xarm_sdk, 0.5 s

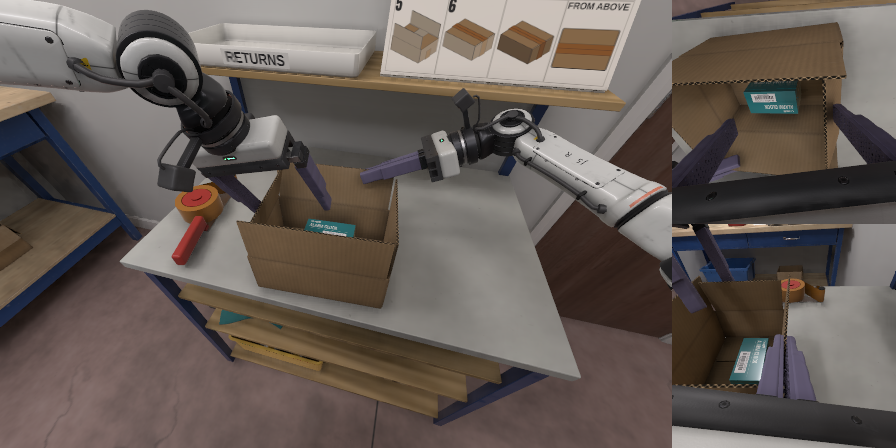R 601 -38 979, 5 91 -41, 97 -15 -20, 3. L 489 105 994, 30 -28 -91, 15 96 -24, 128. Base. Head 3 46. Camera 151 4 1294, 70 4 -72, 5 -100 0
right.set_servo_cartesian([601.2, -38.4, 979.3, -154.6, -62.8, 58.5])
right.set_gripper_position(19)
left.set_servo_cartesian([489.3, 105.0, 994.4, -165.2, 19.3, 176.2])
left.set_gripper_position(850)
base.move(0.0, 0.0, 0.0)
head.move(2.9, 45.7)

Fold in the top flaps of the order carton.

right.set_servo_cartesian([601.0, -37.2, 978.9, -153.9, -62.4, 57.4])
right.set_gripper_position(0)
left.set_servo_cartesian([480.3, 47.5, 954.0, -161.1, 19.0, 177.3])
